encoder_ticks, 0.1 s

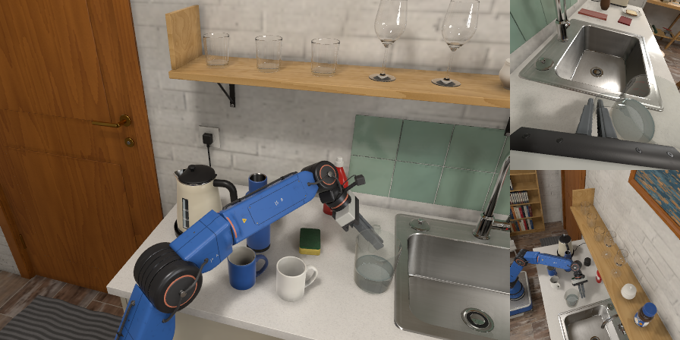R joints 33 23 64 -37 68 57, 909 -672 978, 3 -69 -72, -100 -9 4, 10. Camera -63 -604 1751, 83 26 -50, 30 -95 -1
2425,2312,2774,1624,2827,2701,10

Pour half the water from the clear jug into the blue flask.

2425,2312,2774,1624,2827,2700,0
